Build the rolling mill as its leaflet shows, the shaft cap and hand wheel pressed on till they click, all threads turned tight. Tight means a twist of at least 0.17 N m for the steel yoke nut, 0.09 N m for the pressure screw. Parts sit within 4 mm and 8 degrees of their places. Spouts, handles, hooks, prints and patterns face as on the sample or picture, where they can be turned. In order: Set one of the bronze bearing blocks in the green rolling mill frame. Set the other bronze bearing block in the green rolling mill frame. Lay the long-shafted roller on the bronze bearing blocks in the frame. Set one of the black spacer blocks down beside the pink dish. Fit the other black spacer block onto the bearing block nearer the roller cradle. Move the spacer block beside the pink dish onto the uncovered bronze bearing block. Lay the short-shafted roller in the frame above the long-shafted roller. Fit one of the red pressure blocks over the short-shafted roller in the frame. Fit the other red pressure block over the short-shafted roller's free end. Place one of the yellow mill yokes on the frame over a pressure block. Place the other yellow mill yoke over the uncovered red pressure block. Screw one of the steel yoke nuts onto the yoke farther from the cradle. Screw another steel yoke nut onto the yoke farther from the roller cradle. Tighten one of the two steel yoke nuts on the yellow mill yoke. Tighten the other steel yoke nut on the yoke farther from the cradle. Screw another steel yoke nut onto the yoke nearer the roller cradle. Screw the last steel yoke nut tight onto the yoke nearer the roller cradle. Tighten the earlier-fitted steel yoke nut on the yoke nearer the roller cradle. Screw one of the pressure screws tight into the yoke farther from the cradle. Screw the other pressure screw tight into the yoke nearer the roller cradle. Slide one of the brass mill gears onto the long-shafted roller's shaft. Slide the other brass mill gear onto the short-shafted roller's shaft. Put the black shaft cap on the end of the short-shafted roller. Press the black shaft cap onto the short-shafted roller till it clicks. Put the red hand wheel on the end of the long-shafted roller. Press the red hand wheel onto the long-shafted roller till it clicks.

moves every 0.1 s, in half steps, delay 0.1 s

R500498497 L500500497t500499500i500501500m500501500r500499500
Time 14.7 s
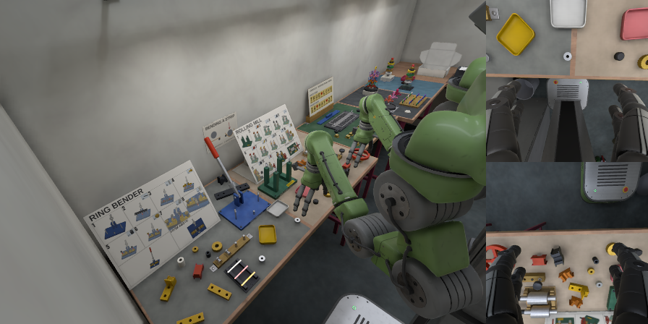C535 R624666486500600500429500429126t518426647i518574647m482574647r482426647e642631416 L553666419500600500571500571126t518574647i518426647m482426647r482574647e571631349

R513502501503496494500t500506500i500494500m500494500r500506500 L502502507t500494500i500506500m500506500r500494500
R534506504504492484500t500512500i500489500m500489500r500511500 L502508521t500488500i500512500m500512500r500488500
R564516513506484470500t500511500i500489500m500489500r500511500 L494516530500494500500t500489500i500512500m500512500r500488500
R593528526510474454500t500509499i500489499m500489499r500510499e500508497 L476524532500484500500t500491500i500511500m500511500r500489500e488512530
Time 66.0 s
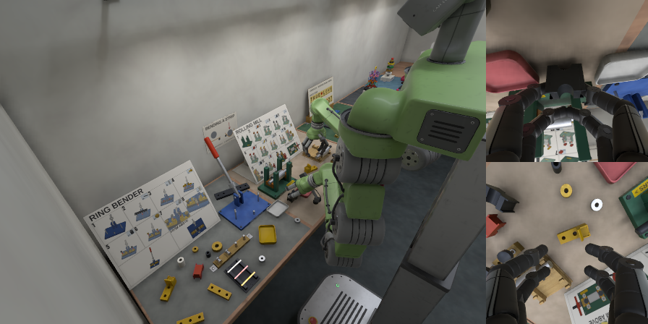C535 R581680522500600500401500486052t518466646i518534646m482534646r482466646e619636457 L542696464449573545425487435032t519521645i518474647m482495640r482505640e563662361

Li501552465m500525483r500474483
Rt500502500i500497500m500497500r500503500 Lt500476490i501543477m500520488r500480488
Rt500504500i500496500m500496500r500505500 Lt500492498i500516495m500507497r500493497
Rt500501500i500499500m500499500r500501500 Lt500501500i500499500m500500501r500500501
Rt500507499i500489498m500489498r500511498 Lt500501500m500499500r500501500
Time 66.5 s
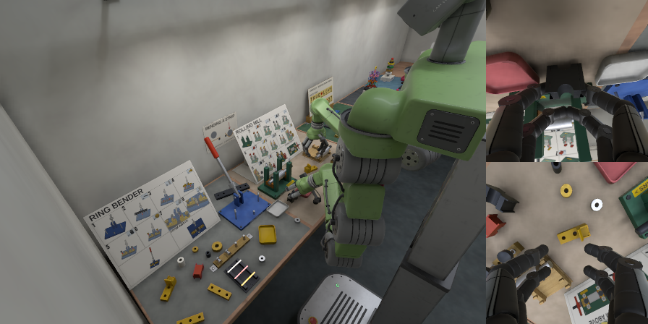C535 R581680522500600500401500486049t518467646i518532646m482532647r482468646e619636457 L543696464449574545425488435032t519522646i518473647m482495640r482505640e563662361

Rt500501500i500498500m500498500r500502500 Lt500501499i500498500m500499499r500501499
Rt500506499i500491498m500491498r500509498 Lt500502500i500498500m500499499r500501499
Rt500499501i500503501m500503501r500497501 L500500497t500505500i500495499m500492501r500508501
Lt500511500i500492499m500480504r500520504
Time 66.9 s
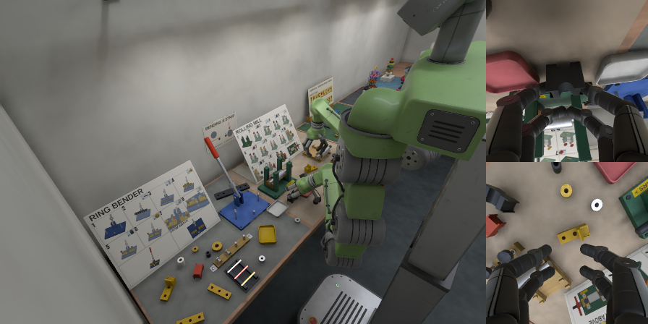C535 R581680522500600500401500486039t518471646i518526646m482526646r482474646e619636457 L543695464449573545425488435038t519524646i518471648m482493640r482507640e563662361

Lt499509500i500495499m500479505r500522505
Lt499504500i500499499m500483504r500517504
Lt500500501i500501500m500490503r500510503
Ri500501500 Lt500500501r500505501
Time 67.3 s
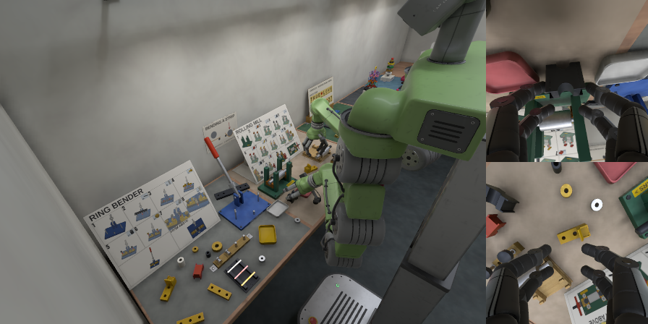C535 R581680522500600500401500486042t518471647i518529647m482529647r482471646e619636457 L542696464449574545425488435053t518534646i518465646m482472645r482528645e563662361

L501496499m500497501
L501480499r500502500
L497462497
L487454485496502499500
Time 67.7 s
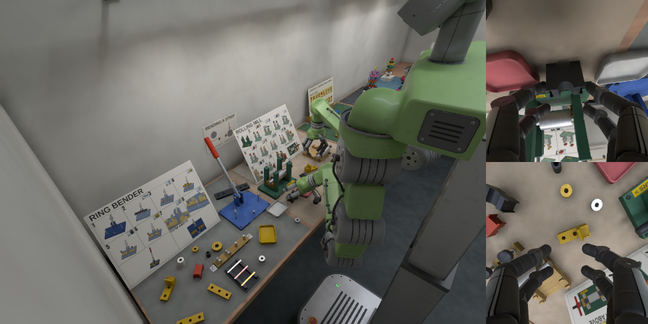C535 R581680522500600500401500486043t518471647i518530647m482529647r482471647e619636457 L543694465449574545425488435052t518534647i518466647m482467647r482533646e563662361

L472454471491504497500
L452462452487508496500m500499500
L433470437484510496500
L422476428483512495500
